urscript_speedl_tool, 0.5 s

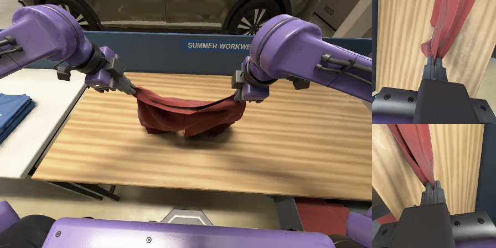R 160 311 327, 3 90 43, 6 -43 90, 4. L -171 308 352, 32 89 32, -3 34 -94, 4. Base. Head 3 54. Camera 1471, 0 81 58, 100 0 0

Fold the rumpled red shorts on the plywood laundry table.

speedl(in_tool([-0.108, 0.123, -0.085, -0.15, 0.00, 0.00]), a=5) # right
rq_move(251) # right
speedl(in_tool([0.136, -0.104, -0.057, 0.21, 0.01, 0.01]), a=5) # left
rq_move(240) # left
set_base([0.000, 0.000, 0.000])
set_head([0.00, 0.00])
